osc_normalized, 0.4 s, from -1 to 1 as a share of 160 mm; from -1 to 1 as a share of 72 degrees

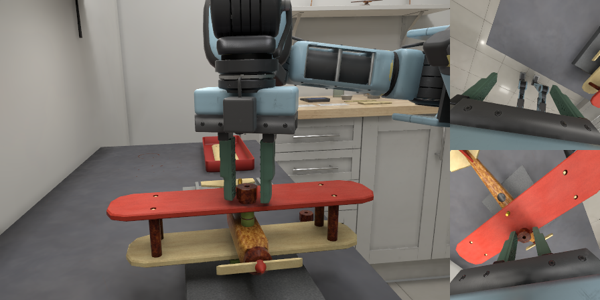R 544 -116 145, 0 0 -100, -80 60 -1, 33. L 445 169 202, 0 0 -100, 0 -100 0, 110. Base. Camera 713 254 288, -35 -91 -22, -93 36 -3

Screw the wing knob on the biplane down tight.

[0.001, 0.002, 0.000, 0.000, 0.000, 0.003, 1.00, 0.000, 0.000, 0.000, 0.000, 0.000, 0.000, -1.00, 0.000, 0.000, 0.000]
